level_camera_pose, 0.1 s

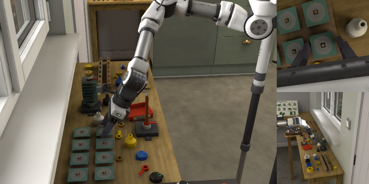R -124 710 1026, -50 87 -3, -6 0 100, 65. Base. Camera 737, 0 48 88, 100 0 0
R469678506450587497494500600065 B500500500

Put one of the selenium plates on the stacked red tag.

R469678506450587497494500600049
